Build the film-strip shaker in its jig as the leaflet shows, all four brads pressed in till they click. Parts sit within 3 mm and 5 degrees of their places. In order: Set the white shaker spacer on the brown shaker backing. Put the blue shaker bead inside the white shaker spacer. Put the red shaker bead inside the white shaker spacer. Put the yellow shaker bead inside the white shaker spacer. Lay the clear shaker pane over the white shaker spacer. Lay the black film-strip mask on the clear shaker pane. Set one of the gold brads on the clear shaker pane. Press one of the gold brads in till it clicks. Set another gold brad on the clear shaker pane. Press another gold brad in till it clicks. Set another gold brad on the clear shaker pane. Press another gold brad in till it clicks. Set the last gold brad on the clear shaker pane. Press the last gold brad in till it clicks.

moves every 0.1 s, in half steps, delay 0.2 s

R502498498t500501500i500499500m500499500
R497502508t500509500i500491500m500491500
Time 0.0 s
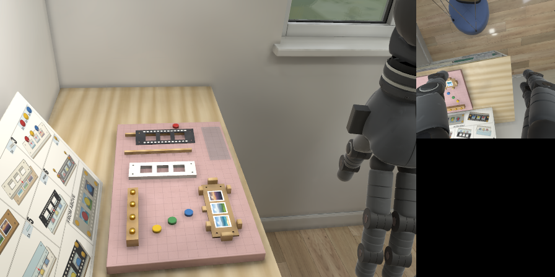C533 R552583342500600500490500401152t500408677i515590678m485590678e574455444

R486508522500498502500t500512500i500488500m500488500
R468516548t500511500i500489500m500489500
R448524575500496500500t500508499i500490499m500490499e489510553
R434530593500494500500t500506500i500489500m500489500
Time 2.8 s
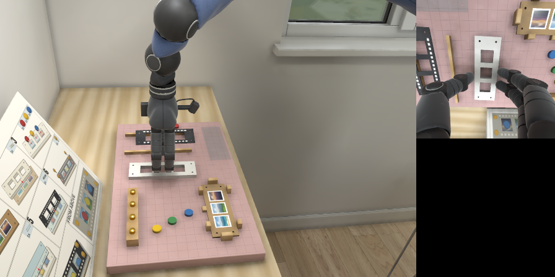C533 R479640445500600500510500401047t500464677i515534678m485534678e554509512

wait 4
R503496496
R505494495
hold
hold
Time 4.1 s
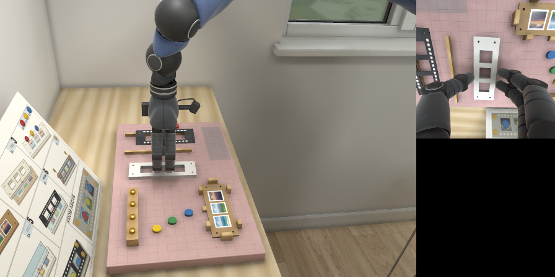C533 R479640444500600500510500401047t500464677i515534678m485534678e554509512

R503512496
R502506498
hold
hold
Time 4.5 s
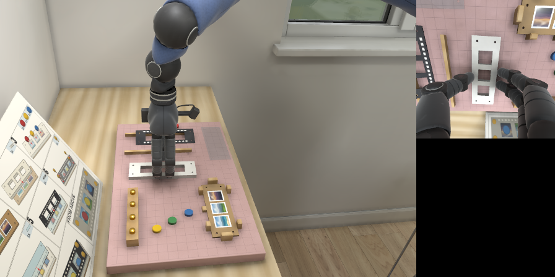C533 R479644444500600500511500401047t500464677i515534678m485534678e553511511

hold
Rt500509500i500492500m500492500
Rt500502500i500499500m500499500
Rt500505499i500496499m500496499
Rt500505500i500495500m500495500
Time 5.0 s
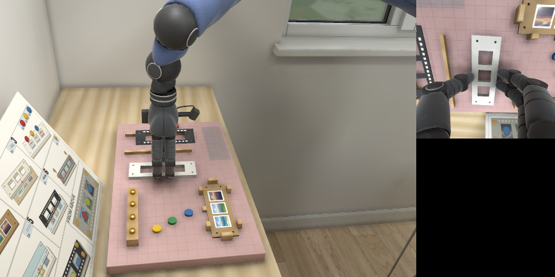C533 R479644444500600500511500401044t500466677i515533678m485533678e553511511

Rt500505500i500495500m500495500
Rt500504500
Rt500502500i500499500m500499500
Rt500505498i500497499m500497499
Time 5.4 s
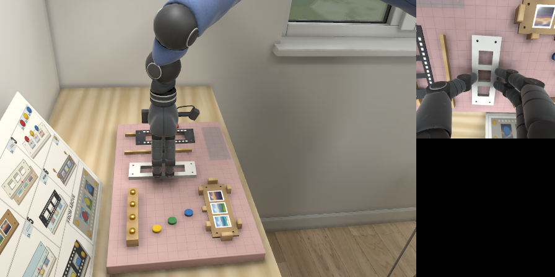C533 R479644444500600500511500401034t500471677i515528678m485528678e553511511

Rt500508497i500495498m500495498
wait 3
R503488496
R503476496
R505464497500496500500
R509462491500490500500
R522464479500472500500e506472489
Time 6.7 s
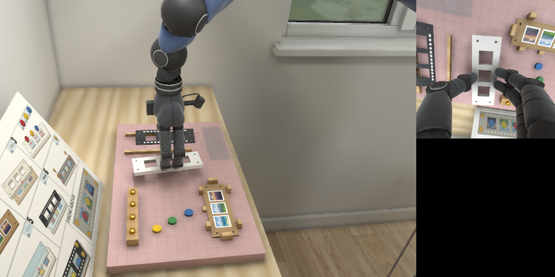C533 R483636440500600500530500405034t500472676i515528678m485528678e555503510

R548498455500440498500e501480482
R550498455500440498500e499482480
R550498455500438500500e500482478
R550496453500438500500e500480478
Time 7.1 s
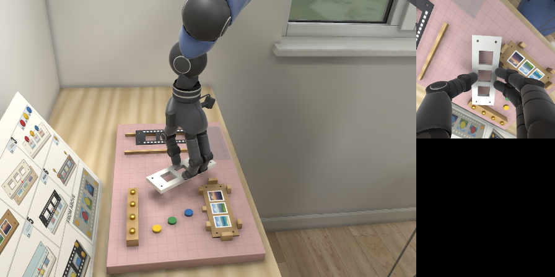C533 R493635431500600500570500428034t500472676i515528678m485528678e556497506

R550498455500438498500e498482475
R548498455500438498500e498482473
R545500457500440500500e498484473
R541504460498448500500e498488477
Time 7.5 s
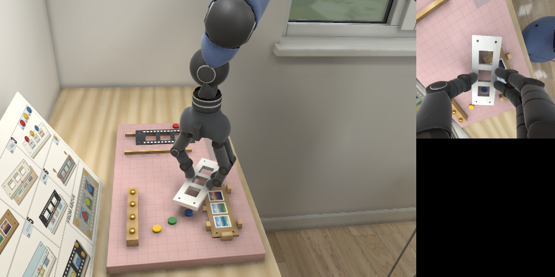C533 R504635422500600500595500468034t500472676i515528678m485528678e556492500

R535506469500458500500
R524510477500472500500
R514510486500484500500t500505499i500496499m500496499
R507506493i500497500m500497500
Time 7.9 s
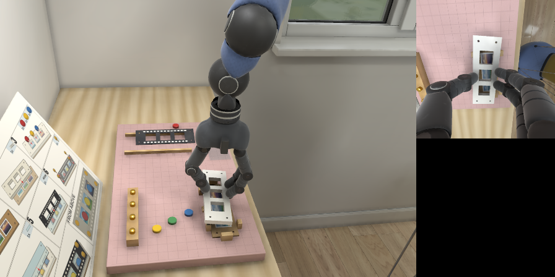C533 R513636414500600500600500507027t500476675i515526677m485526677e556488494

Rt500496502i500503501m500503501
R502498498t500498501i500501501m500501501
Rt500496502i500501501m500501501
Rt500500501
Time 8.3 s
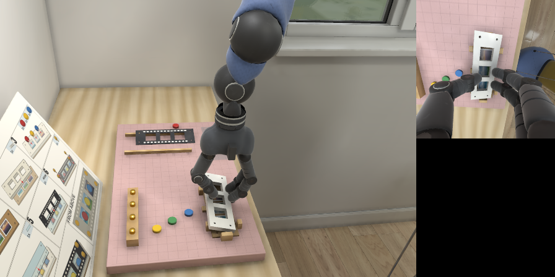C533 R514638412500600500599500514020t500480675i515522677m485522677e555489493

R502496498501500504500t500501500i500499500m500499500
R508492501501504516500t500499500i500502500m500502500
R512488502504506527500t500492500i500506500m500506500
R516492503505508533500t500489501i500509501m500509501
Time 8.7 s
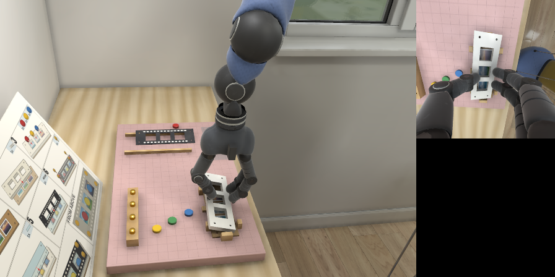C533 R514638412499600500599501514024t500477676i515523677m485523677e555489493

R514502500503506533500e497506504
R508504499501504520500t500495500e494516511
Ri500502500m500502500
hold
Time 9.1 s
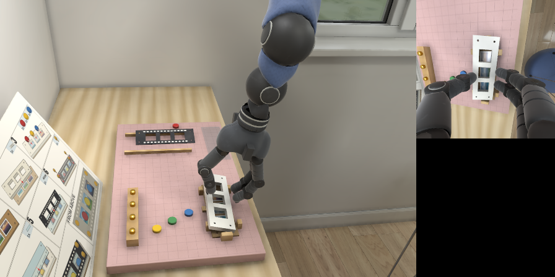C533 R516637413477597503597523509040t500468677i515531678m485531678e557486494

hold
R502496498
hold
hold
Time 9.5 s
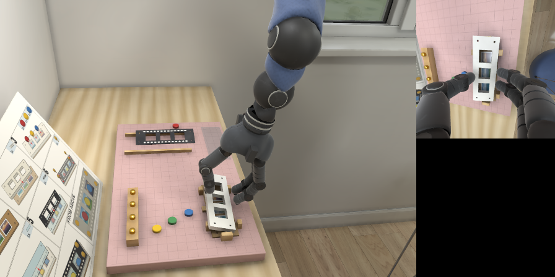C533 R516637413474597503596525508044t500466676i515532678m485532678e557487494

hold
hold
R500502498
R498506498502500498500
R496510497
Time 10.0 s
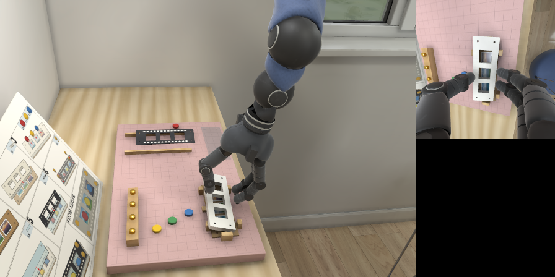C533 R516637414474597503596525508044t500466676i515533678m485533678e557487494

R496512497
R498512500
R500506498
R502502498
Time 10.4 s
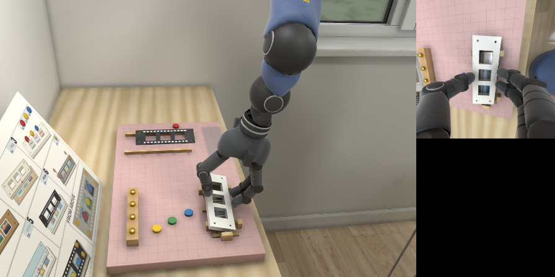C533 R515640414475597504597524509044t500466676i515533678m485533678e555489493

hold
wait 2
Rt500508500i500495500m500495500
Rt500510500
Rt500505500i500495500m500499500
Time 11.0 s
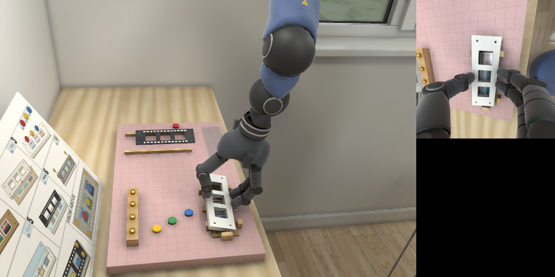C533 R515641414475597504597525509044t500466676i515533678m485533678e555490493

Rt500501500i500499500m500499500
Rt500502499i500498499m500497499
Rt500506498i500496499m500495499
Rt500508497i500495498m500494498
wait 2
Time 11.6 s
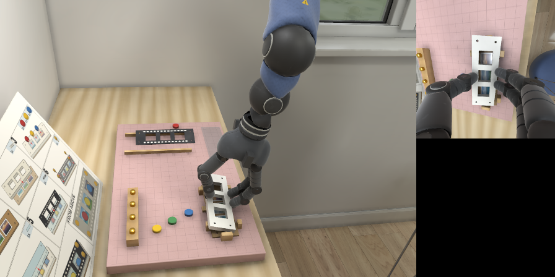C533 R515641414475597504597525509034t500472676i515528678m485528678e555490493

Ri500495499
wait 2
R502490498
R500482498500500498500
R501476496499500492500
R499476496498498486500
R497480493497494481500
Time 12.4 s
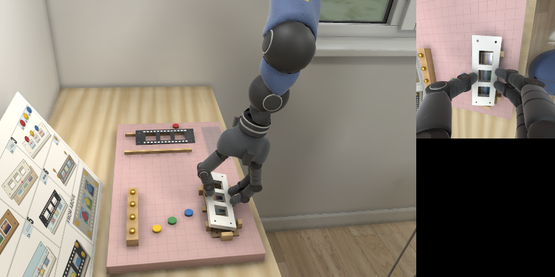C533 R515639414476597504597523509034t500472676i515529678m485529678e556489494

R495488491497492479500
R495502491497494479500e490514496
R497512493499496482500
R501510496498498488500
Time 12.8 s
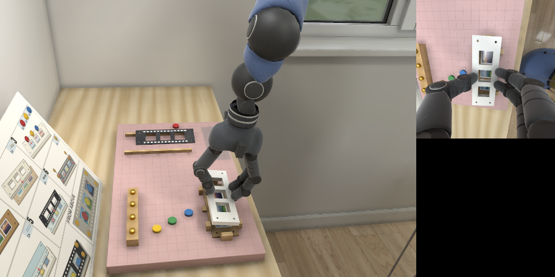C533 R514636413490600501599510513034t500472676i515529678m485529678e556489496

hold
hold
hold
hold
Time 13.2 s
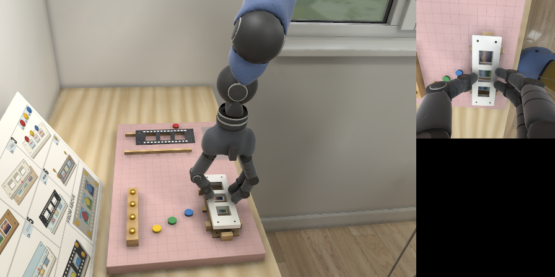C533 R514638412498600500599502514034t500472676i515529678m485529678e555491495

hold
hold
hold
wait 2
R500502498500500498500
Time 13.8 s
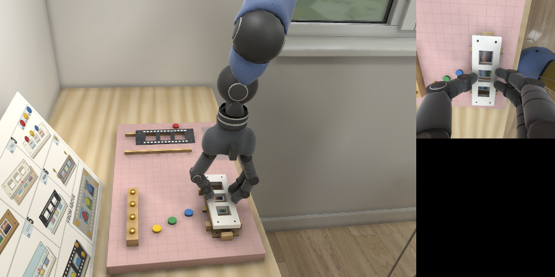C533 R514638412498600500599502514034t500472676i515529678m485529678e555491495

R500508498501500496500
R500514498501500496500
R500516498
R502514498
R502514498
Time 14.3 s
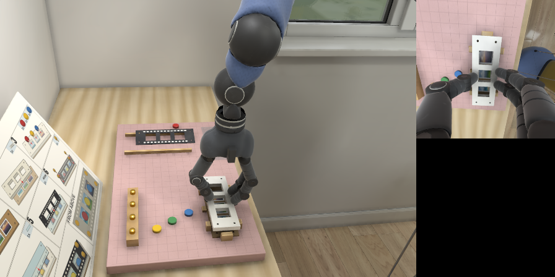C533 R514640412500600500599500514034t500472676i515529678m485529678e554493495

R502510498
R502504498
R502500498
hold
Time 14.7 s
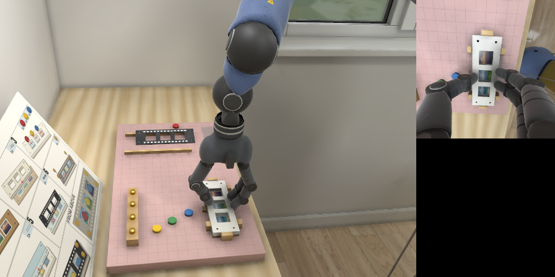C533 R514643412500600500599500514034t500472676i515529678m485529678e552495494

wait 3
Rt500506499i500495499m500495499
R500502498t500501500i500499500m500499500
Rt500495500i500503500m500503500
Rt500493500i500504500m500504500
R502500498i500505500m500505500
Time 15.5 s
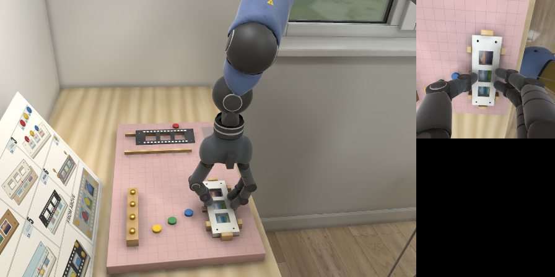C533 R514643412500600500599500514034t500472676i515529678m485529678e552495494

R502494498t500495501i500505501m500504501
R503476496t500496501i500505501
R503458496t500499500i500501500
R502458498m500499500e514476502
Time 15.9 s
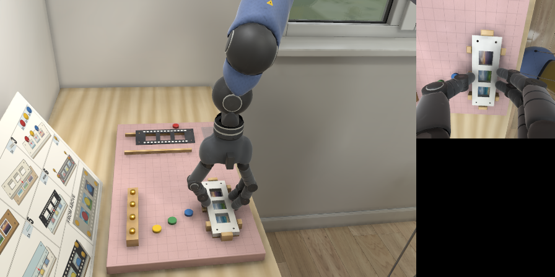C533 R514643412500600500599500514045t500466676i515532678m485533678e552495494

R502468498t500502500i500499500
R501482496t500501500
hold
R502498498
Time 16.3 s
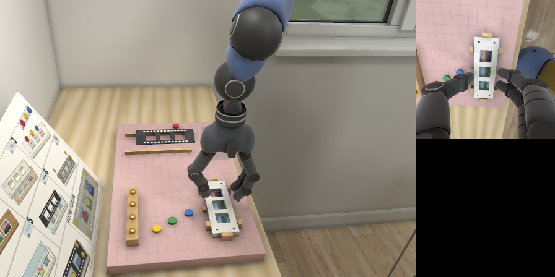C533 R514636412500600500599500514046t500465676i515534678m485533678e555490495

hold
hold
hold
Rt500497501i500503501m500503501
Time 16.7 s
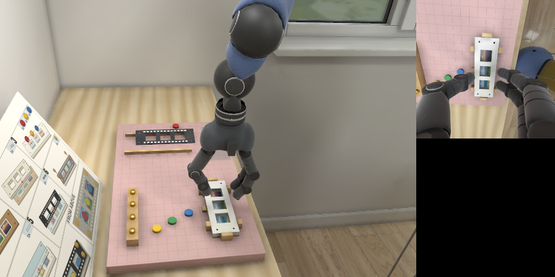C533 R514635412500600500599500514045t500465677i515533678m485533678e556490495

Rt500485504i500516504m500516504
Rt500462505i500537504m500537504
Rt500451500i500544501m500544501
Rt500458496i500541496m500541496
Rt500478495i500525495m500525495
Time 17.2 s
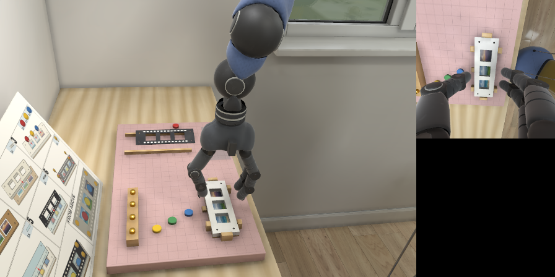C533 R514635412500600500599500514076t500450681i515549682m485549682e556490495

Rt500491497
Rt500496498
Rt500498499
R500498498500498500500t500508500i500492500m500492500
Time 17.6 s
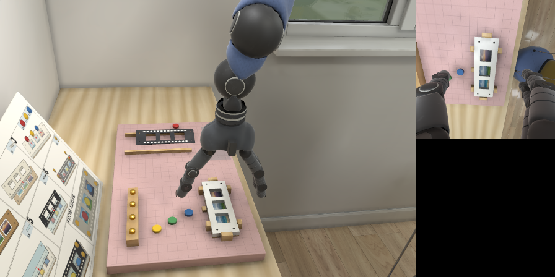C533 R514635412500600500599500514152t500410677i515589679m485589679e556490495

R498498498500494500500t500512500i500488500m500489500
R495498495500486500500t500512500i500489500m500489500
R493498495500478500500t500509499i500490499m500490499
R491496494500472500500t500507499i500490499m500490499
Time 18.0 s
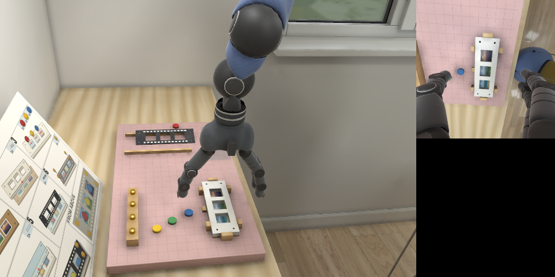C533 R514635412500600500599500516144t500416677i515582679m485582679e555490495

R489496494502470500500t500506500i500489500m500489500
R487498494502468500500t500506500i500488500m500488500
R487498494500468500500t500507500i500488500m500488500e499494484
R489496494500470500500t500508500i500488500m500488500e497502493
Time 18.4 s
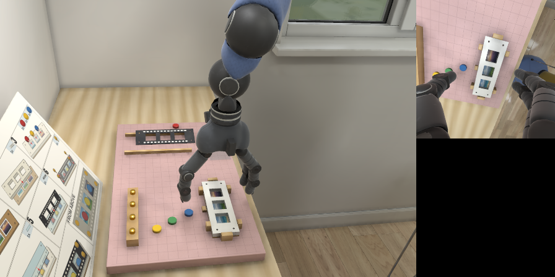C533 R512635411500600500594500534121t500426676i515569678m485569678e555489493

R489496494500470502500t500508500i500488500m500488500e491520507
R489498494500470502500t500508500i500488500m500488500e488526510
R489498494500468500500t500509500i500488495m500488495
R489498494500468500500t500509500i500488489m500488489
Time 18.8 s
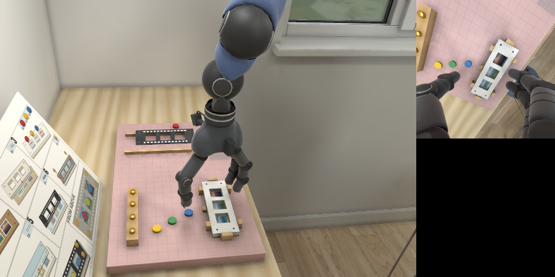C533 R509635410500600500583500555098t500435677i515555678m485555678e555489491

R489498492500470500500t500510500i500487483m500487483
R489498494500470500500t500509500i500489487m500489487
R489498494500470500500t500512492i500489492m500489492
R489498494502468500500t500512488i500490498m500490498
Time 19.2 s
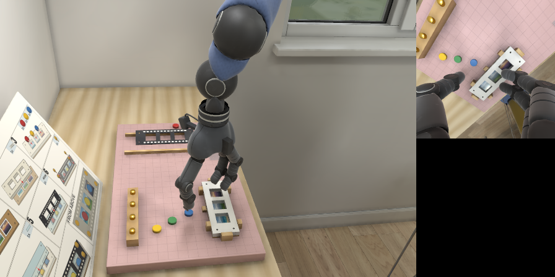C533 R506635410500600500568500573070t500445677i515538668m485538668e554490490

R489500494502468502500t500512484i500489499m500489499e490520500
R489500494500470502500t500512488i500495500m500495500e488528510
R488504496500470500500t500509493i500495500m500495500
R487502494500470500500t500507498i500498500m500498500
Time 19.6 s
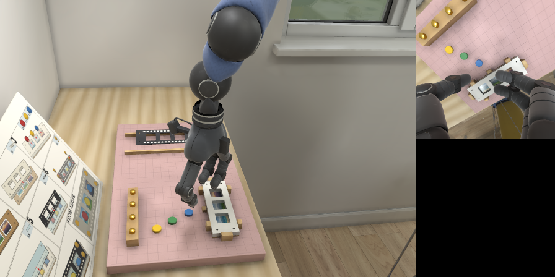C533 R503635409500600501549499587042t500461665i515526660m485526660e553490488

R489504492500470500500t500505500
R489506494500468500500t500505500e491512491
R489512494500468500500t500503500e486530502
R488518496500472500500t500503499i500498499m500498499e483538505
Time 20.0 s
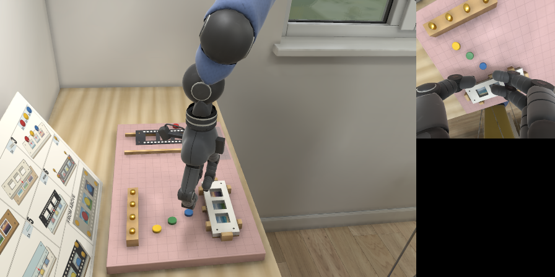C533 R500637408500600500528500596028t500471659i515521660m485522660e552491486

R490524496500478502500t500501500i500499500m500499500
R495522495500486502500t500502499i500498499m500498499
R501516496t500503500i500501500m500501500
R503508496502498500500t500502500i500499500m500499500
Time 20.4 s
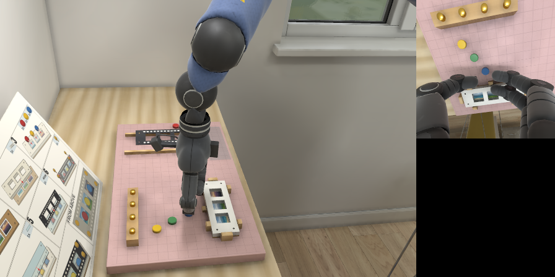C533 R497641407500600500507500600024t500475658i515520660m485521660e549497486

R502502498t500502501i500501501m500501501
hold
hold
hold
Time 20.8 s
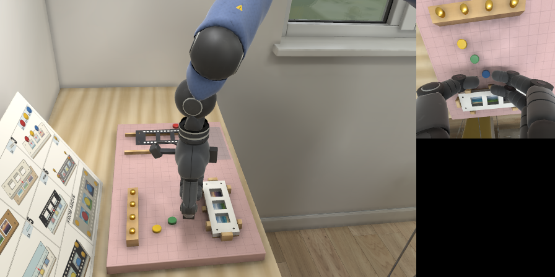C533 R497644407500600501504499600021t500477658i515520660m485520660e548498485

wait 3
R502508498
R500518498
R500524498
R500524498
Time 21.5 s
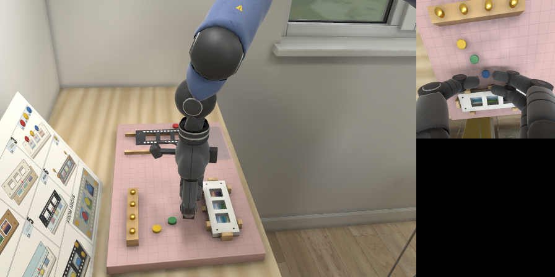C533 R497644407500600501504499600021t500478659i515521660m485521660e548498485

R502518498
R502510498
R502502498498500502500
R502500498
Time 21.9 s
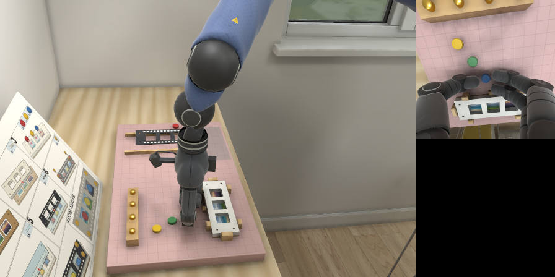C533 R497650407500600501504499600021t500478659i515521660m485521660e546502484

R502498500500500500500
hold
Rt500504500i500495500m500495500
Rt500505500
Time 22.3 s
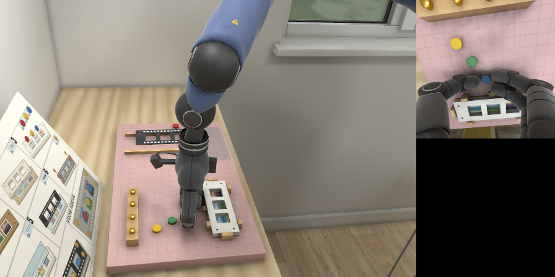C533 R497650407500600500504500600021t500478659i515521660m485521660e546503485

Ri500495500m500495500
Rt500504500i500495500m500495500
Rt500503500i500495500m500495500
Rt500503500i500495500m500495500
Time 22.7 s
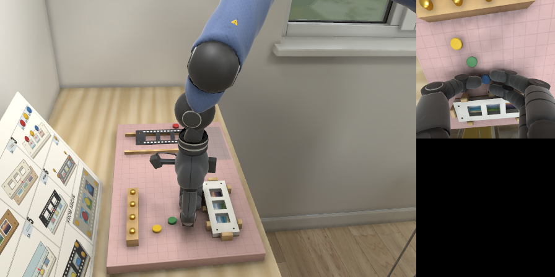C533 R497650407500600500504500600012t500482659i515516660m485516660e546503485

Rt500504500i500495500m500495500
Rt500499499i500500499m500494499
Rt500501498i500498498m500498498
Rt500504497i500496497m500497497
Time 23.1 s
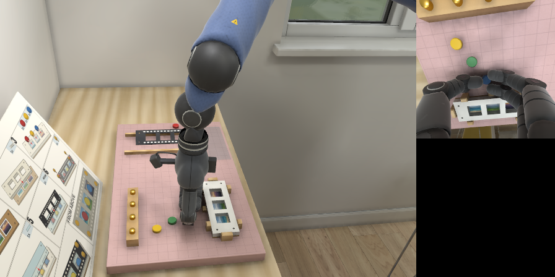C533 R497650407500600500504500600007t500484660i515513661m485513661e546503485

Rt500506497
hold
Ri500495498
R502490498
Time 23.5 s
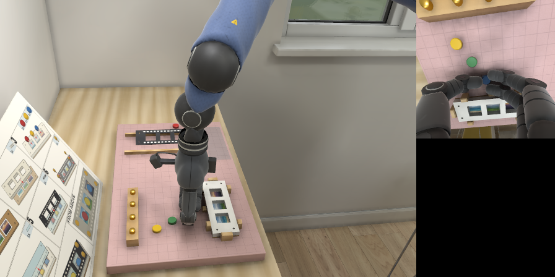C533 R497650407500600500504500600007t500483659i515513661m485511660e546503485

R502480498
R504468499
R511462506
R534460528
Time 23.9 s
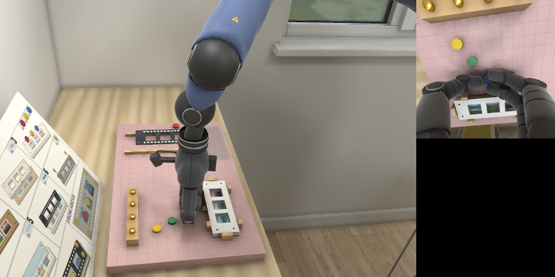C533 R497649407500600500504500600006t500484659i515513661m485512660e547502485

R559464552
R569484560i500494497m500496498e534480566
R560504554t500506497i500493496e522508564
R539518533e504534551
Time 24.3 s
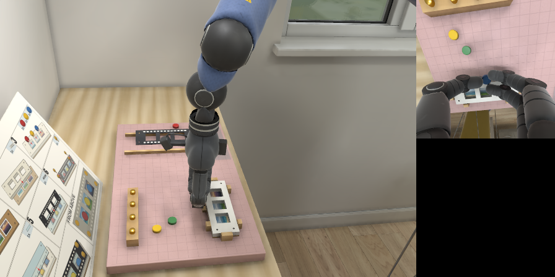C533 R503641414500600500504500600006t500484659i515513661m485512660e552496494

R520520515e495540534
R506512503e494524513
Re495512503
hold
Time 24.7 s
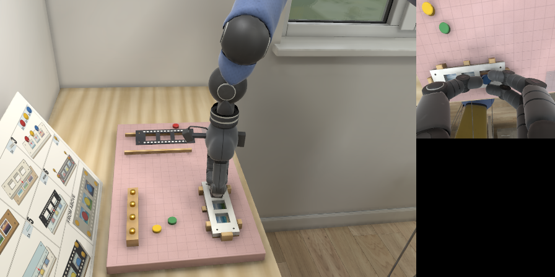C533 R512644422500600499504501600006t500484659i515513661m485511660e555499505

hold
hold
R502498498
hold
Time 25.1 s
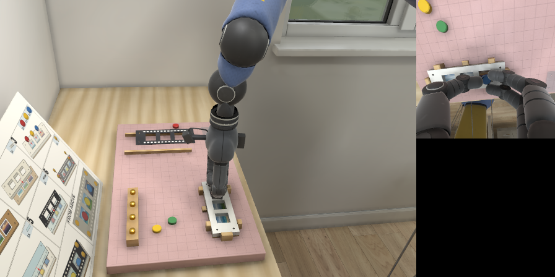C533 R512644422500600500504500600006t500484659i515513661m485511660e554500505

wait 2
R501504496
R501512496
R501512496
R500508498
